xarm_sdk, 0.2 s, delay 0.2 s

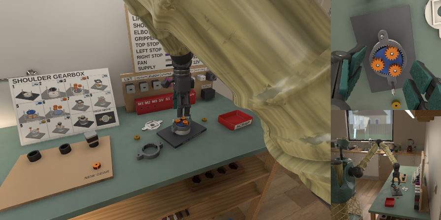R 168 -727 949, 1 1 -100, -6 -100 -1, 66. Camera 365 -162 1263, -20 -86 -47, -97 24 -3
arm.set_servo_cartesian([167.7, -727.3, 949.4, -179.6, -0.3, -3.3])
arm.set_gripper_position(500)

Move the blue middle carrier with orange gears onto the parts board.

arm.set_servo_cartesian([156.9, -732.7, 942.4, -180.0, 0.0, -5.2])
